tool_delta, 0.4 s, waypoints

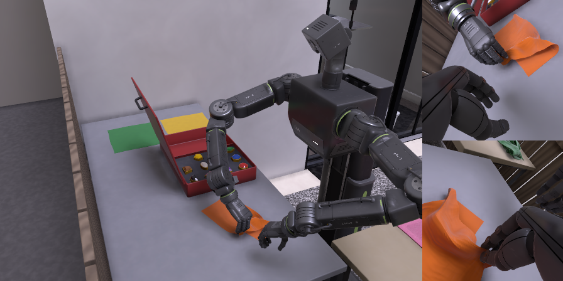R 96 910 942, 1 100 0, 74 -1 -67, 0, tips 13 32 105, 19 43 106, 3 40 105, -11 38 102, -23 39 92. L 183 857 810, 0 100 1, 79 1 -62, 26, tips 13 -20 105, 17 -59 105, 3 -59 105, -11 -59 102, -23 -61 92. Base. Camera 951, -1 51 86, 100 2 0

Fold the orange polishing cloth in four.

R501497495500500502500t501512496i498492497m500497499r500500500l500500500 L500500500500500500499t500500500i500500500m500500500r500500500l500500500 B500500500
